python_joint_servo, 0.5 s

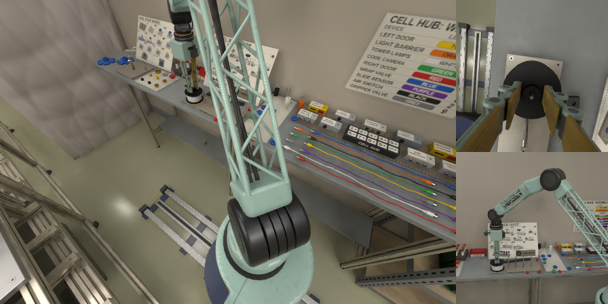R joints 34 39 90 0 51 -35, 724 -469 94, 0 0 -100, 1 -100 0, 39. Torso joints 48. Base. Camera 25 148 612, 37 -51 -77, -81 -59 0
arm.servo_j([0.594, 0.679, 1.572, -0.001, 0.887, -0.608])
arm.gripper.move(0.039)
torso.move(0.048)
base.move(0.000, 0.000, 0.000)

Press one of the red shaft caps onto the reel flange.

arm.servo_j([0.594, 0.634, 1.525, -0.001, 0.980, -0.608])
